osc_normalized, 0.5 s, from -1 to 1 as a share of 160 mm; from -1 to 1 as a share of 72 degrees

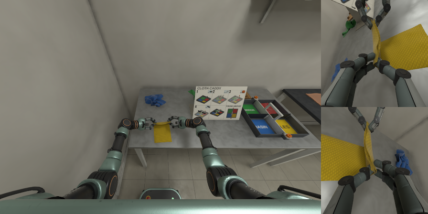R 599 -75 903, 43 73 -53, 78 0 62, 0, tips 0 -7 147, 12 6 148, -12 6 148. L 586 53 903, 43 -73 -54, -78 0 -62, 0, tips 0 8 147, 12 -5 148, -12 -5 148. Base. Head 0 49. Camera 132 0 1610, 66 0 -75, 0 -100 0

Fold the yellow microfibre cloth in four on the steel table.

[-0.274, -0.036, -0.190, 0.001, -0.110, -0.004, 1.00, 0.000, 0.000, 0.000, 0.000, 0.000, 0.000, 0.000, 0.000, 0.000, -0.276, -0.029, -0.197, 0.003, -0.104, 0.001, 1.00, 0.000, 0.000, 0.000, 0.000, 0.000, 0.000, 0.000, 0.000, 0.000, 0.000, 0.000, 0.000, 0.000, 0.000]
